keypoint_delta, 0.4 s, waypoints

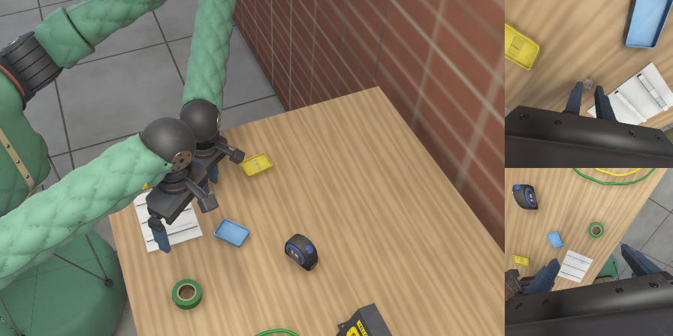R -159 879 617, 0 100 0, -53 0 -85, 110. L -146 1083 871, 0 100 0, -61 0 -79, 22. Camera 1126, -3 76 64, 100 4 0

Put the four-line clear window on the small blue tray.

R500500500500500501500500501 L498531498501500502503499501
